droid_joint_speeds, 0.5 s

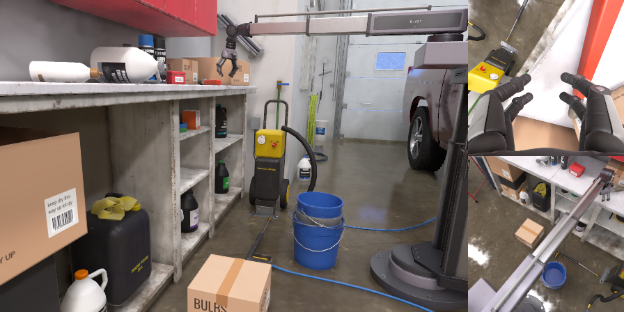R joints -3 268 287 -9 -77 -41, 1141 14 1066, 23 -14 -96, 70 71 7, 47, tips 18 -31 146, 18 32 147, -18 31 146, -18 -31 147. Torso joints 973. Camera 344 1792 1004, 37 -90 -22, -92 -39 2

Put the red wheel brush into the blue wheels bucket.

[-0.03, 0.050, 0.049, 0.12, 0.12, -0.02, 0.63, 0.000, 0.000, 0.000, 0.000, 0.000, 0.000, 0.000, 0.000, 0.000, 0.000, 0.000, 0.000, 0.000]
